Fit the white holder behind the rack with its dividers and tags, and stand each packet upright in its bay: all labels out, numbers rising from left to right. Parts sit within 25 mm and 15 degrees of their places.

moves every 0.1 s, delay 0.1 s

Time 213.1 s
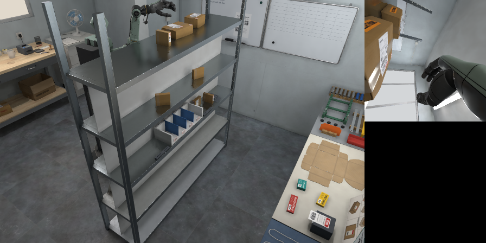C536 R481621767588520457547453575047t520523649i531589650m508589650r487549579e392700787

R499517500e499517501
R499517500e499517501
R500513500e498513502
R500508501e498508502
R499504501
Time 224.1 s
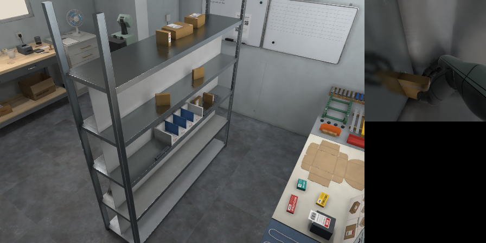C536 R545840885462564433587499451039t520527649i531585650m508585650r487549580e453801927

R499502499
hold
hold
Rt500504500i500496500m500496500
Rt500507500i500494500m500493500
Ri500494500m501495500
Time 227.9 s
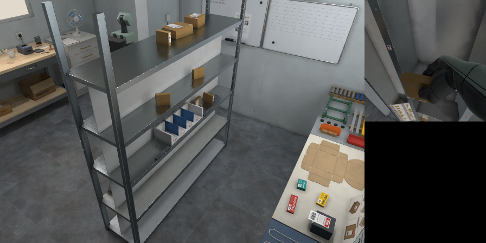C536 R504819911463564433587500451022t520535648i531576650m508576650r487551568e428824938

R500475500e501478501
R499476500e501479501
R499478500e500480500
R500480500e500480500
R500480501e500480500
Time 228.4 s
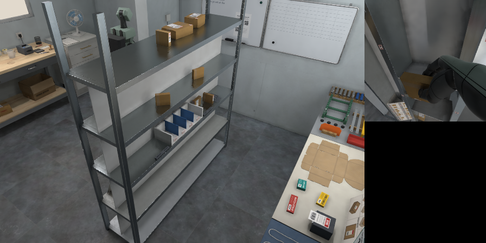C536 R504807911463565433587500451022t520535648i531576650m508576650r487551568e429812938

R500479501e500480500
R500480500e500480500
R500480500e500480500
R500480500e499480500
R500479500e500479500
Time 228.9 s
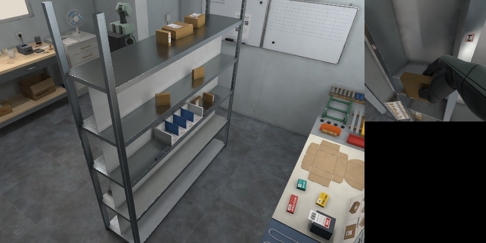C536 R504795911462564433587500451022t520535648i531576650m508576650r487551568e429801938

R500480500e499480500
R500479500e500480500
R500480500e499481500
R499480500e499481500
R499480500e499480500
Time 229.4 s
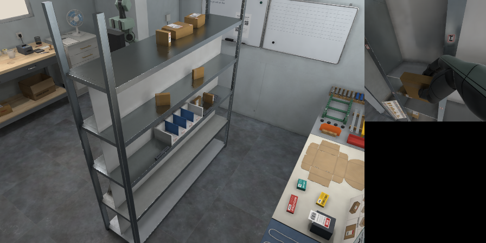C536 R504784911463565433587500451022t520535648i531576650m508576650r487551568e429790938

R500480500e499480500
R500479500e500480500
R500480500e500480500
R500479500e500480500
R500480500e500480500
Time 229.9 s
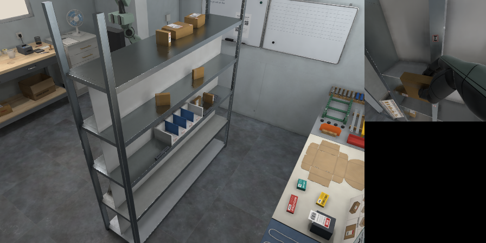C536 R504773911462565433587500451022t520535648i531576650m508576650r487551568e429778938

R500479500e500480500
R500481500e499481500
R500484500e498482500
R500489500e497485499
R499493501e498491500
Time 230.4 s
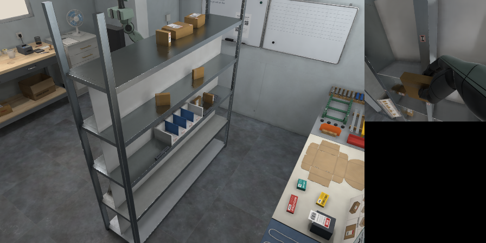C536 R504763911463565433587500451022t520535648i531576650m508576650r487551568e428768938

hold
R500499500
hold
hold
hold
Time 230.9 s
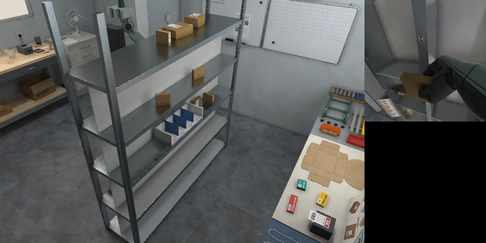C536 R504762911462564433587500451022t520535648i531576650m508576650r487551568e428765938

R498503509496498503500
R496509518492496507500
R496515522491495509500
R497518521491495509500
R498512512494497506500t502516496r500501499
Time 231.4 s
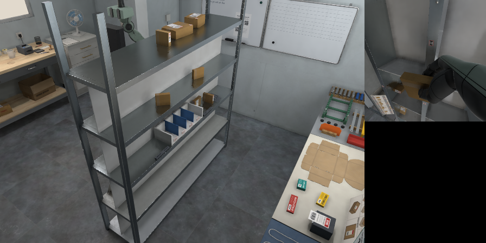C536 R503767918460553425590504456022t520535648i531576650m508576650r487551568e426766942

R499504503
hold
hold
hold
R500499501 B495500500
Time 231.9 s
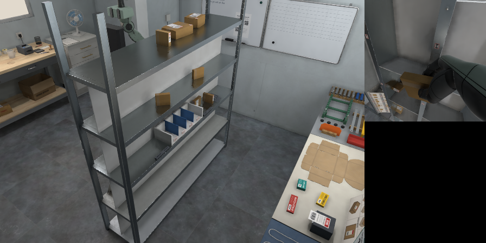C536 R503769920460549422590506457022t520535648i531576650m508576650r487552567e424767943

B487500500
B477500500
B468500500
B460500500
B454500499
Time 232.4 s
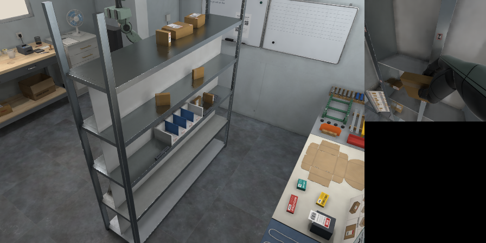C536 R496769911460549422590506457022t520535648i531576650m508576650r487552567e419766935

B449500499
B445500500
B441500500
B440500499
B441500499
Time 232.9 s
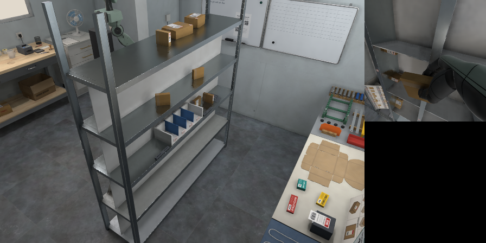C536 R480769885460549422590506457022t520535648i531576650m508576650r487552567e404766911

B443500499
B446500500
B452500500
B458500500
B465500499
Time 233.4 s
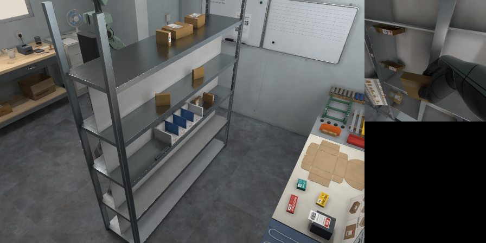C536 R463769860460549423590506457022t520535648i531576650m508576650r487552567e387766886

B474500500
B483500500
B492500500
hold
hold
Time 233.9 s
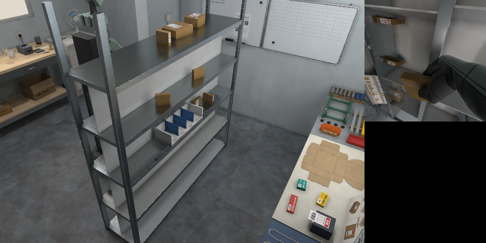C536 R457769851460549423590506457022t520535648i531576650m508576650r487552567e380766875

hold
hold
hold
hold
hold
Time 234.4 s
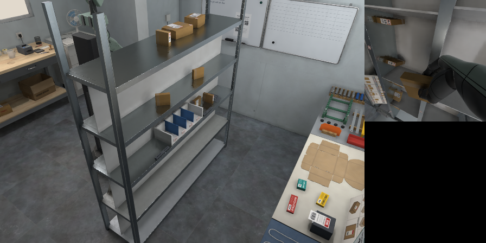C536 R458769852460549423590506457022t520535648i531576650m508576650r487552567e380766875

R500491493
R500480483500499501500
R496469472499498501500
R491462465497497501500
R485456468495496499500
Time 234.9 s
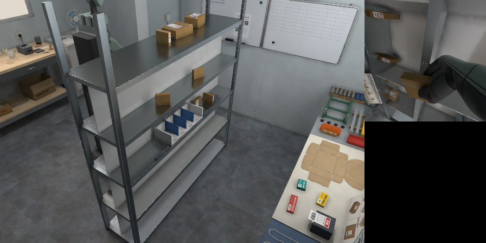C536 R457758843461548421591506459022t520535648i531576650m508576650r487552567e381767873

R481450476493495495500
R480446483491494493500
R481443487490494492500
R483442489490495492500
R485442490491495492500
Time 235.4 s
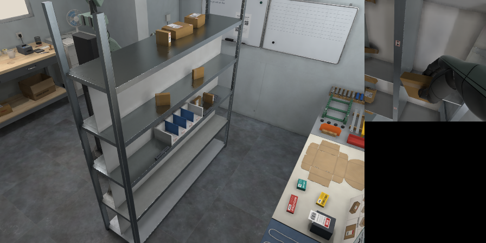C536 R447729831475540412595491469022t520535648i531576650m508576650r487552567e378769870

R487442490491495491500
R487442490492495491500
R487442489492495492500
R488442488492495492500
R490442487493494492500
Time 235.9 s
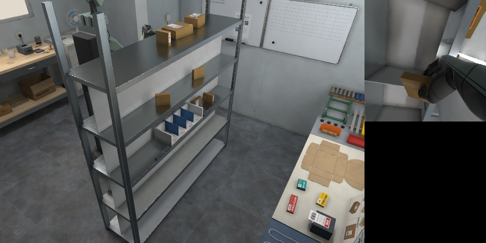C536 R441697824490530405594472482022t520535648i531576650m508576650r487552567e384764872

R491442487493494492500
R492442485494494492500
R494443484494493493500
R495443481495492493500
R497444479496491494500
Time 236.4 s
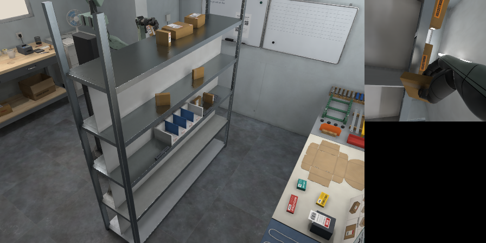C536 R437664816506520402590457497022t520535648i531576650m508576650r487552567e399749872

R500444476498491495500
R503446472499490497500
R507450468501488499500
R511455465503487501500
R515462463505487503500
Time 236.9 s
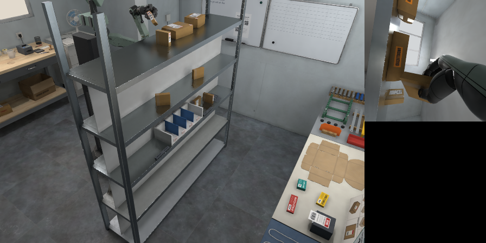C536 R440635802526518405587452515022t520535648i531576650m508576649r487552567e417721854

R517470462506487505500
R518477463507486506500
R520483464507486508500
R521487464508486509500
R521491464508486510500
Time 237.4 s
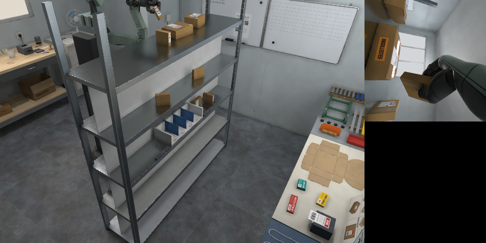C536 R451621782544533416587461530022t520535648i531576650m508576649r487552567e417695815

R520496464507486511500
R520500464507485511500
R519504466507485511500
R515509468505484511500
R513512470503483511500
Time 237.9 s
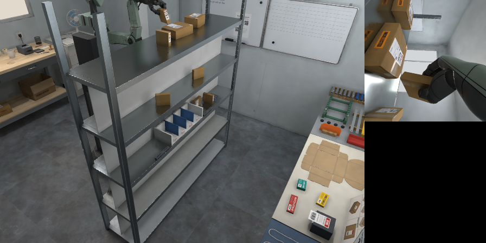C536 R462621764554553434584475549022t520535648i531576650m508576649r487552567e403680789

R510516472501482512500
R504526475498479513500
R498533479495477512500
R496531487494481508500
R497522494495487505500t500516496
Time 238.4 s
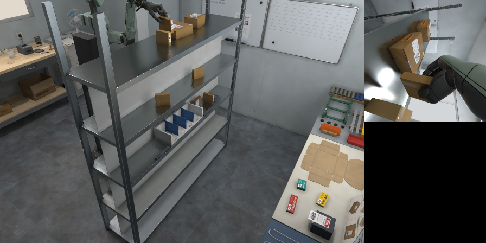C536 R464633751561564453563496577022t520535648i531576650m508576649r487552567e391673776

R499511500498493503500
R500504502
hold
hold
hold
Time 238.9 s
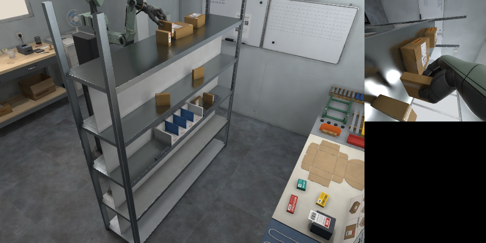C536 R464638751563565457556500583022t519535648i531576650m508576649r487552567e389675774

hold
hold
R499499500
hold
hold
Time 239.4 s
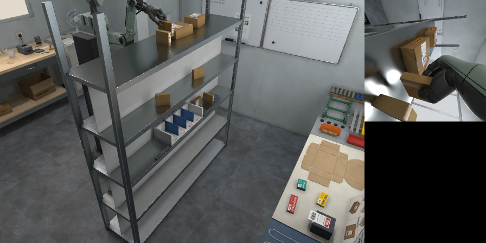C536 R464638751563565457556500583022t519535648i531576650m508576649r487552567e389675774

R499500500
hold
R500507501499501499500
R500517501498502498500
R500523500498501498500
